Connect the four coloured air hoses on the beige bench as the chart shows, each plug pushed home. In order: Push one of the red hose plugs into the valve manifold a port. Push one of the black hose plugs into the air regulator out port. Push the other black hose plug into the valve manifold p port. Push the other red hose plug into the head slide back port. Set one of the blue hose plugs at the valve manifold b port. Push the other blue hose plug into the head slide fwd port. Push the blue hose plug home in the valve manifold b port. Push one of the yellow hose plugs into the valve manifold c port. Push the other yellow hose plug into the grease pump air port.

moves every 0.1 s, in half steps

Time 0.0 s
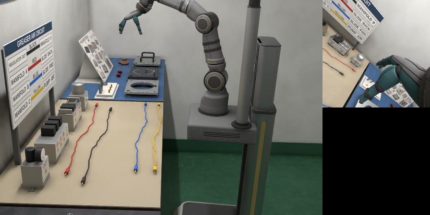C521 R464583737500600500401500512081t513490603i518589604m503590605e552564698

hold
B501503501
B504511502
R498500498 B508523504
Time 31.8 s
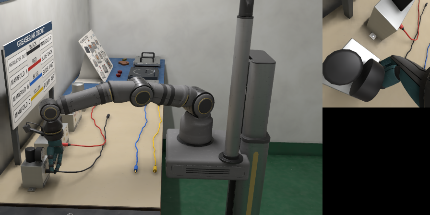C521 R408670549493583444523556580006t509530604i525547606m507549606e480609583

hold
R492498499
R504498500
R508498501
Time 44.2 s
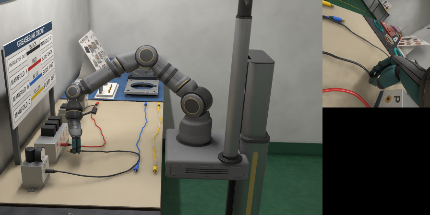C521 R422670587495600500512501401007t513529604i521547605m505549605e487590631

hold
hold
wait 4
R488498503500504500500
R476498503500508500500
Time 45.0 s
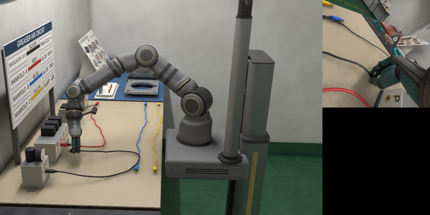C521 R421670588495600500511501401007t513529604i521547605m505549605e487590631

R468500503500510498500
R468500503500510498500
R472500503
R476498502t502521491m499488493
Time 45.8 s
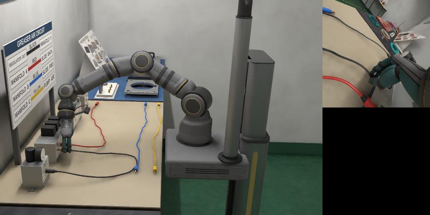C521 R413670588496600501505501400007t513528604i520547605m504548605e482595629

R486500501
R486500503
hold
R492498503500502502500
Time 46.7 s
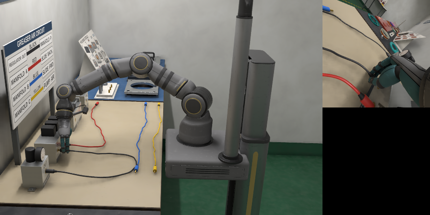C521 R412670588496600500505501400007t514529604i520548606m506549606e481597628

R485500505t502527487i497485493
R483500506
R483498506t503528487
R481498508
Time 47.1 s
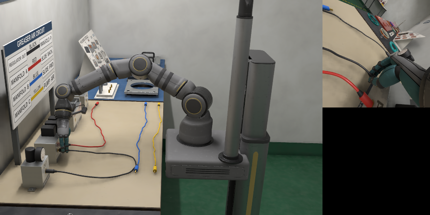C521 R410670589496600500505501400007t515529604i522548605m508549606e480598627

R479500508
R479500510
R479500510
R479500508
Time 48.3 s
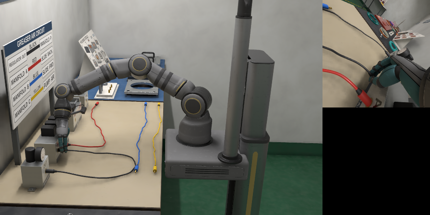C521 R409670589495600501505501400007t514530604i522549606m508551606e480598628

Rt502500500i501501500m500501500
Rt502499500i501502500
Rt502499500i500503500m500502500
Rt501498500i500503500m500502500
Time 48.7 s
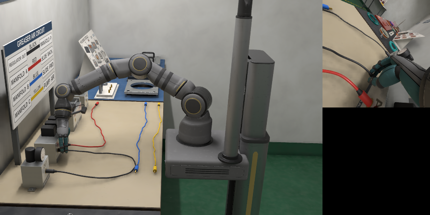C521 R410670589495600501505501400012t515528604i523551606m508553607e481598628

Rt500495500i500506500m500506499
Rt498491500i499508500m499507499
Rt498493500i498506500m498505499
Rt498496500m498502499
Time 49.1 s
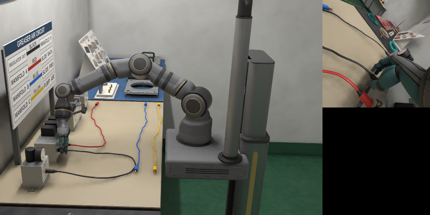C521 R410670589495600501505501400026t514521604i521559606m507559606e481598628

Ri499500499
Rm499499500
Ri499500500
hold
R500496500
R506482501
R516462500
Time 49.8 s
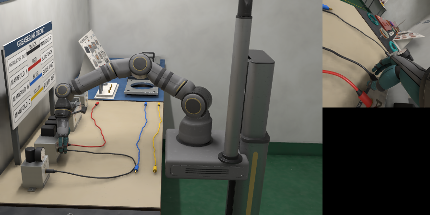C521 R410669589495600501505501400026t513520604i520559606m506558605e481597628

R538446500
R560438500
R582440500
R591446499
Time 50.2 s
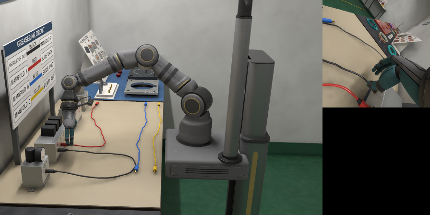C521 R418660588495600500505501400026t513520604i520559606m506558605e489587629

R570464501
R540482500
hold
hold
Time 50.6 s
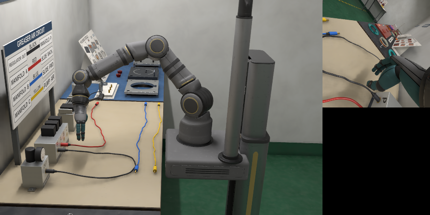C521 R427655588495600501505501400026t513520604i520559606m506558605e496579630

hold
B500499500
B500492500
B500478500
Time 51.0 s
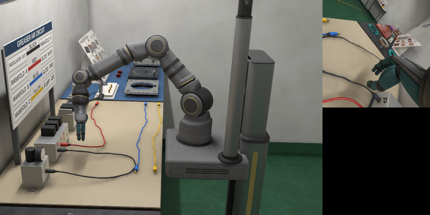C521 R427655589495600501505501400026t513520604i520559606m506558605e496580631

B500462500
B500450500
B500444500
B500442500
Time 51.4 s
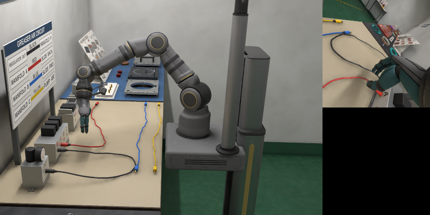C521 R428655608495600501505501400026t513520604i520559606m506558605e497580650

B500446501
B500455501
B500468500
B500484500
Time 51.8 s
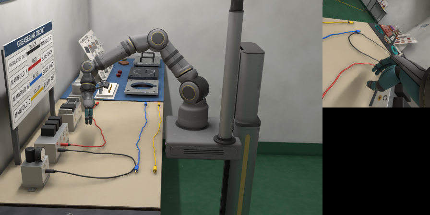C521 R428655628495600500505500400026t513520604i520559606m506558605e497580669

hold
hold
hold
hold
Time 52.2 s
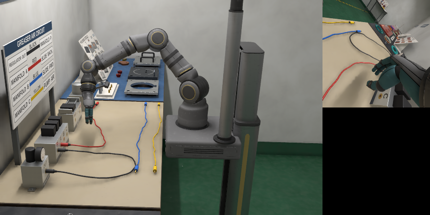C521 R428655628495600501505501400026t513520604i520559606m506558605e497580670

hold
hold
R501500530500516500500
R502502561500530500500
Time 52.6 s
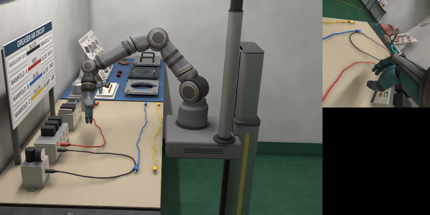C521 R428656630495600501501501400026t513520604i520559606m506558605e497579670

R505502587500542500500
R504502593500546500500
R504502593498548500500
R504502593498548502500
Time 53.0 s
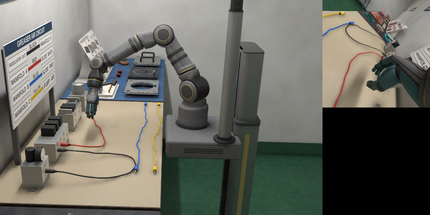C521 R429656645495600501475500403026t513520604i520559606m506558605e504576673

R504502595500548502500
R504502595500546500500
R502502595500546500500
R500502595500548500500
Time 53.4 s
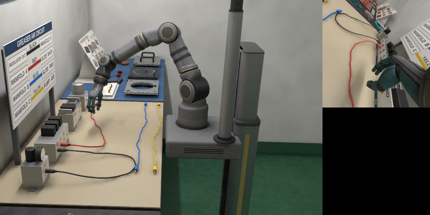C521 R429656661495600502450500413026t513520604i520559606m506558605e510573675

R500502595500548500500
R498502592500548500500
R496502594500546500500
R494504594500546500500
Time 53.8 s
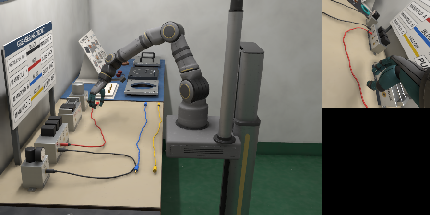C521 R429657676496600503428499430026t513520604i520559606m506558605e513572676

R492504600500546500500
R489504605500548500500
R486504609500548502500
R484504613502548502500
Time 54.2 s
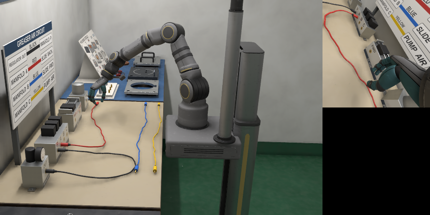C521 R428657691497600503414499449026t513520604i520559606m506558605e513573679

R482506613502548500500
R478506612502546500500
R477506608502544500500
R475506604502544502500
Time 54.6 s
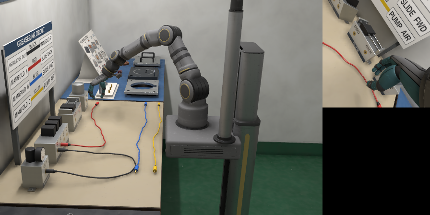C521 R425658710498600504403499474026t513520604i520559606m506558605e511577683

R475504600502542502500
R476504596500540502500
R478504592500538500500
R479504586502536500500
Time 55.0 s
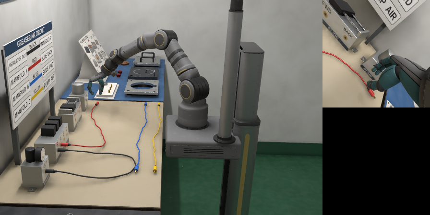C521 R420659728499600505400499500026t513520604i520559606m506558605e506582686

R481504582502534500500
R482504573502530502500
R487502551502522502500
R493502527
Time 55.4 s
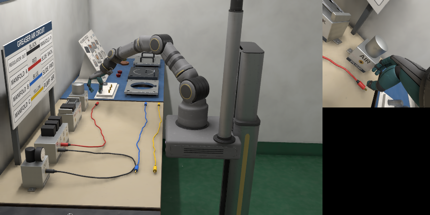C521 R418660739499600505401498516026t513520604i520559606m506558605e501588688

hold
hold
hold
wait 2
R500524500
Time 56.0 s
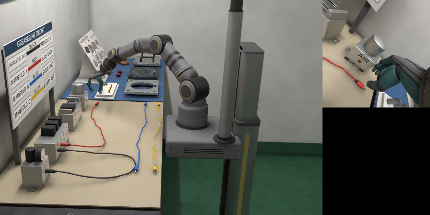C521 R418660740499600506401498517026t513520604i520559606m506558605e501588688

R502552500
R504570500
R504572500
R504566500
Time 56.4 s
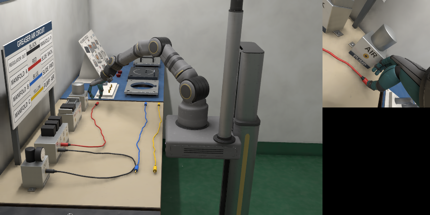C521 R418671740499600506401498517026t513520604i520559606m506558605e500591691

R502560500t499502500i500496500m500497500
R502552500t500503499i500497499m500498499
R500540500t500510498i500494498m499495498
R500524500t500501500i500499500m500499500
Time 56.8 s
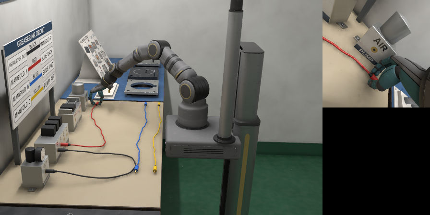C521 R418679740499600506401498517020t513523604i520555605m506556604e499595693

Rt500506499i500496500m500496500
Rt501512496i499493498m500494498
Rt502518494i499490497m499490496
Rt501511496i499492498m499493497
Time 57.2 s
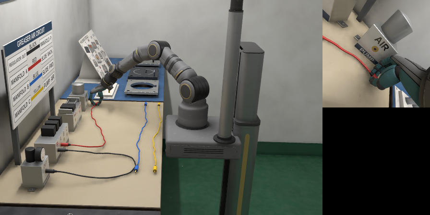C521 R418680740498600506401497517008t514531602i520551604m505552604e499596694

Rt500501500i500498500m500498500
Rt499498501i500499500
Rt500506498i499496499m500496498
Rt501515495i499493498m500492497
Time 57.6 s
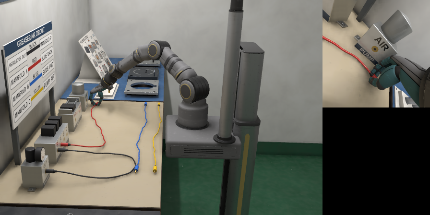C521 R418680740498600506401497517009t513529603i519551604m505551604e499596694

Rt501516494i499492498
R502500498t501517494i499491498m500491497
R508488499498496498500i499491497m499490496
R516470498498492496500i499490497
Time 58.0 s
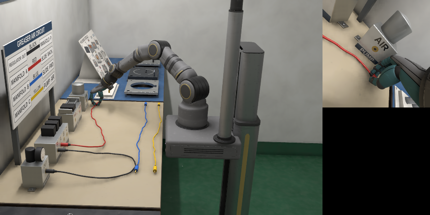C521 R419679740499600505401498516007t514531603i520550605m505551604e499596694

R525450493498484496500t501517493m499489496
R532440481499478494500
R537444470501468492500
R539454456501460490500
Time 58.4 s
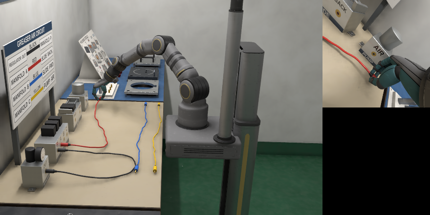C521 R424670737501600506400501502007t513530603i520549605m506550605e504590692

R540464446501456488500
R539468440499454488500
R539470438499452486500
R537472438501452486500
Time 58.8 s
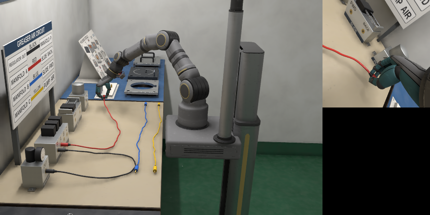C521 R431665727507600507403508476007t513530603i520549605m506550605e508584690

R533476435501452486500
R529480437501452488500
R523484438499452488500
R516488439501452488500
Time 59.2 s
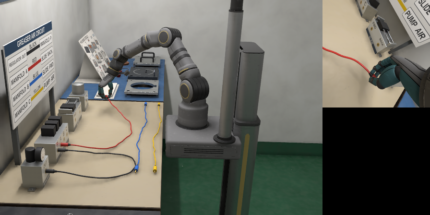C521 R436662717511599511414515451007t513530603i520549605m506550605e510580687

R510492443503452488500
R504496446507452491500
R499500450509452491500
R497502451509452491500
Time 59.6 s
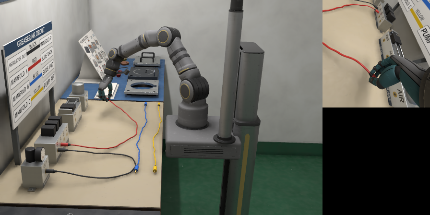C521 R437661708512598519432522430007t513530603i520549605m506550605e509579685

R493504453509452491500
R491508453509452493500
R487510454509452493500
R485512454511452493500
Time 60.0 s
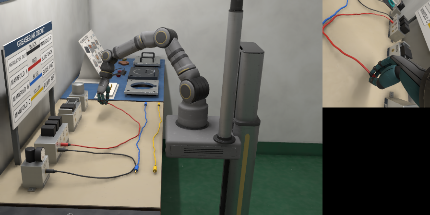C521 R435662701510596527455528416007t513530603i520549605m506550605e506580683

R483512454511452493500
R483514454511454493500
R483512456509454493500
R482512458509454493500
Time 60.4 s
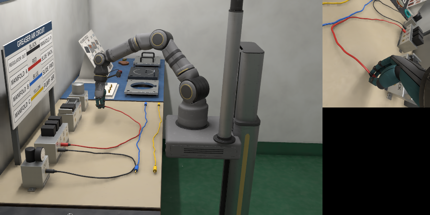C521 R432664694505594535480535408007t513530603i520549605m506550605e501582681

R480516460509454493500
R476518465511454493500
R467526472511458495500
R459530484510464497500
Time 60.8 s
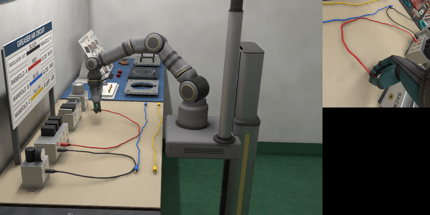C521 R427668688499591541505541409007t513530603i520549605m506550605e496585679

R469524491506476501500
R482514496
hold
hold
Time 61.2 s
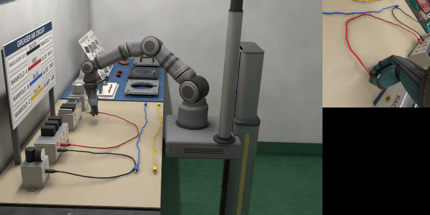C521 R424670687495591542512542410007t513530603i520549605m506550605e492589678

hold
R488498503500506502500
R475498505499510506500
R465498506501512508500
R465498504501512508500
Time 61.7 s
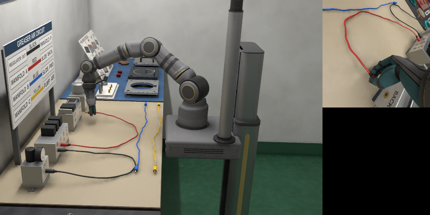C521 R422670688495591542508542410007t513530603i520549605m506550605e491591678

R472498503501508506500
R478498502
R482498502
R484500500
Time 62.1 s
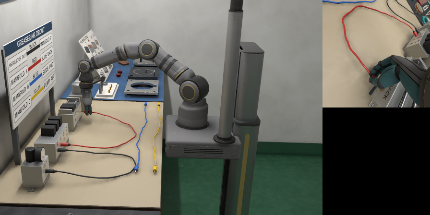C521 R417670688494590543503543410007t513530603i520549605m506550605e489593678

R484500500
R484500500
R484498500
R486498503
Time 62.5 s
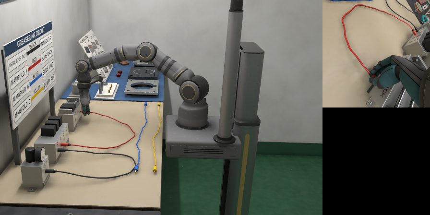C521 R414670688495590543503543410007t514530603i521549605m506551605e487596678

R488498503500500502500
hold
hold
hold
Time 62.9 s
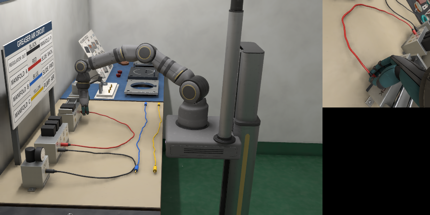C521 R413670689494590543503543410007t514530603i521549605m506551605e486597677

R492498503t502521490i497489495m499487493
R488498503t502523489i497488495
R483496504m498486492
R479496506
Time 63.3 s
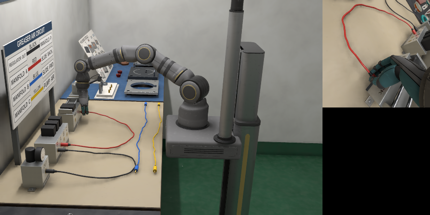C521 R413670689495590543503543410007t514532603i521550605m506551605e485598677

R477496506
R477498508m499486493
R477496508
R481496510
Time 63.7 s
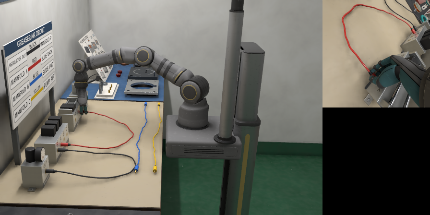C521 R411670689495590542504543410007t515533602i521552606m504553605e484600677

R481498508
R481500504
hold
hold
R494500503
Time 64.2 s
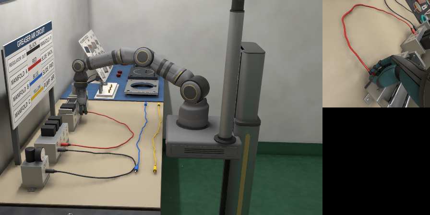C521 R411670689495590542504543410007t516534602i522552606m504553605e483601677

R504500502
R508500501
R508500501t500515493i497488496m501488495
Rt501506498i499496499m501496499
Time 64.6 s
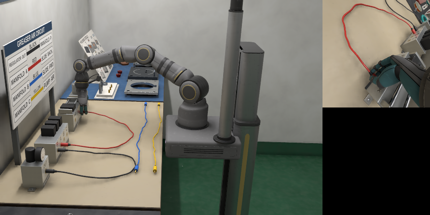C521 R412670689494590543503543410006t514533602i521552606m503553605e485598677

Rt502500500i501501500m500501500
R502498502t502500500i501502500m499502500
Rt501499500i501503500m499502500
Rt501498500i500503500m500502500
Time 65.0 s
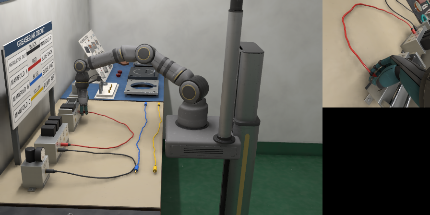C521 R412670689494590543503543410011t515531603i522554606m503555606e485598677

Rt500493500i500506500m500505500
Rt499491501i499505500m501505499
Rt498492501m502503499
Rt498495501i499500499m502500499
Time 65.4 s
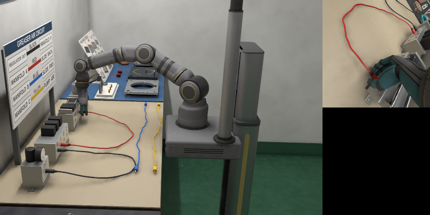C521 R412670689494590543503543410024t515524604i521559606m504560605e486598677

Rt498497501i499499500m501499500
R498500500
R500496500
R508480501t500499500
R520458500500502500500
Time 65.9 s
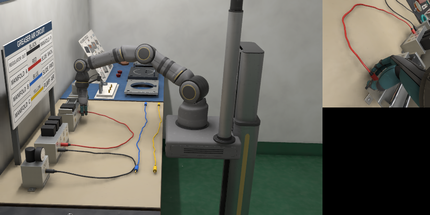C521 R412669689494590543503543410026t513520604i520558606m505559605e486597677

R544442501496510500500
R567436497494522497500
R577444480492534497500
R574454462492542497500
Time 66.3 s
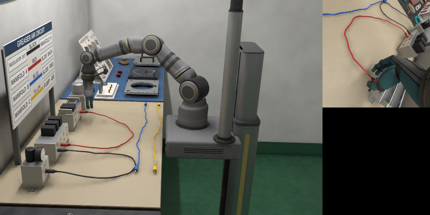C521 R421659688498591541494541409027t513520604i520558606m505559605e494586677

R557472440494546495500
R536484425499546494500
R516494409501546492500
R505500398503548492500
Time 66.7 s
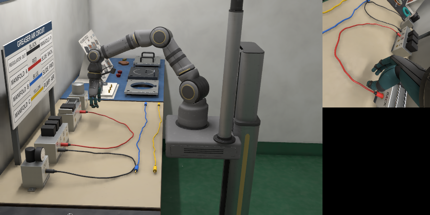C521 R429656679509592539474540412027t513520604i520558606m505559605e501577671

R500502389503548492500
R498504387505548492500
R502504386505548492500
R506504386505548494500
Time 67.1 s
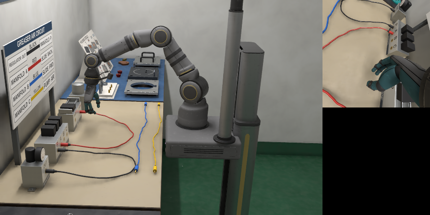C521 R430656658525590536451544425027t513520604i520558606m505559605e501574663

R514504387505548494500
R522504388505548494500
R532506387502546496500
R540504388500544502500
